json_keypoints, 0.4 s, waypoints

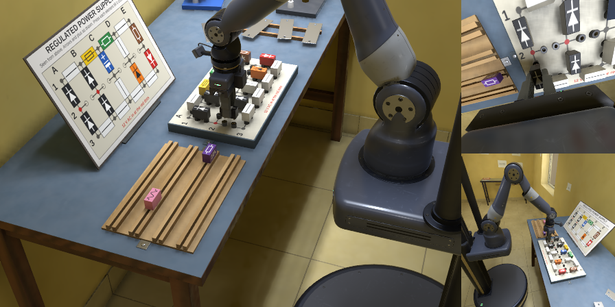R 476 -55 59, 0 0 -100, -1 -100 0, 19. Base. Camera 6 1090 909, 30 -72 -62, -94 -35 -4
{"arm": {"points": [476.0, -54.7, 178.8, 475.8, -35.7, 58.7, 475.3, -74.4, 58.9]}, "base": [0.0, 0.0, 0.000]}

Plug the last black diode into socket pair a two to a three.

{"arm": {"points": [476.7, -54.1, 166.7, 476.5, -39.7, 46.7, 476.0, -69.3, 46.8]}}
